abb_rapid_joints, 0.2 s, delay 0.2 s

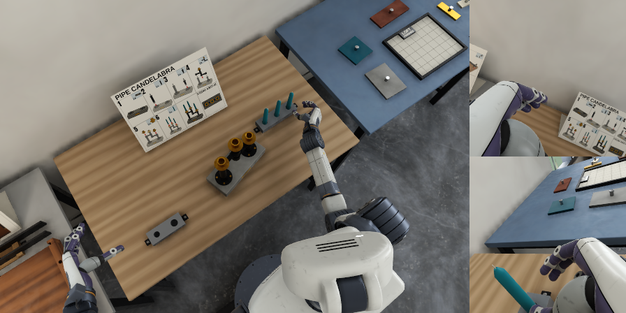R joints 3 5 24 81 -34 -28 110, 567 -498 116, 84 -1 -55, -1 -100 0, 40, tips 15 20 125, 24 74 125, 6 74 126, -10 40 66, -21 39 59. L joints -1 49 38 130 76 -76 66, 458 342 531, 39 -76 -52, -89 -45 0, 96, tips 15 12 123, 21 -106 124, 4 -106 125, -13 -107 122, -28 -104 102. Torso joints 910. Base. Camera 147 131 1435, 29 -20 -93, -60 -80 -2
T_ROB_R: MoveAbsJ [3.4,4.6,23.9,80.8,-34.0,-27.8,110.2], vmax, fine, tool0;
T_ROB_R: g_MoveTo 39.7;
T_ROB_R: Set_thumb [14.6,19.6,124.7];
T_ROB_R: Set_index [23.6,74.2,125.5];
T_ROB_R: Set_middle [6.1,74.4,125.6];
T_ROB_R: Set_ring [-9.8,40.3,65.9];
T_ROB_R: Set_little [-21.5,39.3,59.4];
T_ROB_L: MoveAbsJ [-0.6,49.0,38.5,130.4,76.2,-75.8,66.4], vmax, fine, tool0;
T_ROB_L: g_MoveTo 96.0;
T_ROB_L: Set_thumb [15.0,12.0,123.1];
T_ROB_L: Set_index [21.1,-105.7,124.2];
T_ROB_L: Set_middle [4.0,-106.2,125.3];
T_ROB_L: Set_ring [-12.6,-106.9,121.5];
T_ROB_L: Set_little [-28.1,-104.4,102.2];
Set_torso [909.9];
Set_base [0.0,0.0,0.0];

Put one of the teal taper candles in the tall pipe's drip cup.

T_ROB_R: MoveAbsJ [8.1,7.1,20.5,71.3,-41.9,-26.1,120.5], vmax, fine, tool0;
T_ROB_R: g_MoveTo 39.8;
T_ROB_R: Set_thumb [14.7,19.4,124.8];
T_ROB_R: Set_index [23.6,74.3,125.5];
T_ROB_R: Set_middle [6.1,74.8,125.9];
T_ROB_R: Set_ring [-9.8,40.3,66.0];
T_ROB_R: Set_little [-21.3,39.3,59.5];
T_ROB_L: MoveAbsJ [-0.6,49.0,38.5,130.5,76.2,-75.9,66.5], vmax, fine, tool0;
Set_base [0.0,0.1,0.0];
